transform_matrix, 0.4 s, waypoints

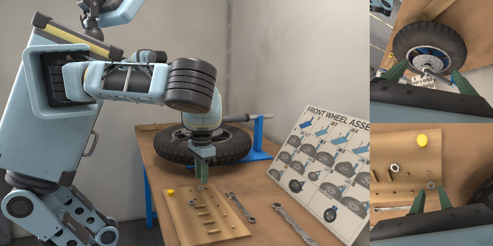R 419 -213 52, 0 0 -100, -14 99 0, 32. L 427 218 260, 24 -44 -86, 88 48 0, 110. Base. Camera 158 -994 449, 25 94 -25, 97 -26 -2
right matrix: -0.989 -0.145 0.004 0.419 -0.145 0.989 0.005 -0.213 -0.005 0.004 -1.000 0.052; gripper: 0.032
left matrix: -0.416 0.876 0.245 0.427 0.754 0.483 -0.444 0.218 -0.507 0.000 -0.862 0.260; gripper: 0.110
base: 0.000 0.000 0.000

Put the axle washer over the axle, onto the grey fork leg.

right matrix: -0.989 -0.146 0.003 0.418 -0.146 0.989 0.004 -0.214 -0.003 0.003 -1.000 0.020
left matrix: -0.417 0.876 0.244 0.427 0.754 0.483 -0.444 0.218 -0.507 -0.001 -0.862 0.260
